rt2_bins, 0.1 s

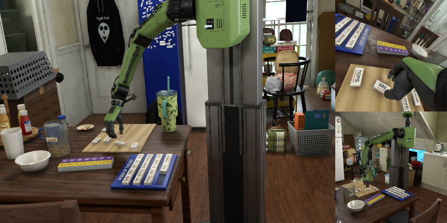R 101 -537 67, -8 9 -99, 98 -15 -9, 33, tips 15 23 125, 24 70 126, 6 71 126, -10 40 66. Base. Camera 1441 496 653, -84 -46 -28, -46 88 -7

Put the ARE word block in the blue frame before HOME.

0 128 130 122 125 125 128 168 128 128 128 128 128 128 128 128 128 128 128 128 128 128 128
